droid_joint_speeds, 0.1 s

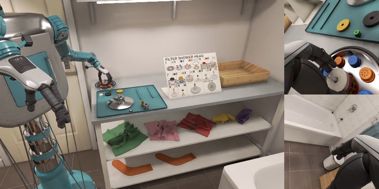R joints 66 32 -34 107 43 -109 39, 524 -216 1229, 0 0 -100, 100 0 0, 96, tips 15 -12 123, 21 106 124, 4 106 125. L joints -42 26 73 51 94 -66 -90, -62 668 841, 0 0 -100, -97 -26 0, 52, tips 15 -13 125, 24 -80 126, 7 -80 126. Torso joints 431. Base. Camera 898 -427 1465, -43 77 -47, 88 48 -3

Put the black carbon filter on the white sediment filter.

[-0.01, 0.00, 0.00, 0.00, 0.00, 0.01, 0.00, 0.00, 0.000, 0.000, 0.000, 0.000, 0.000, 0.000, 0.000, 0.000, 0.000, 0.49, -0.09, 0.78, -0.01, -0.96, -0.48, -0.04, 0.45, 0.000, 0.000, 0.000, 0.000, 0.000, 0.000, 0.000, 0.000, 0.000, 0.003, 0.000, 0.000, 0.00]
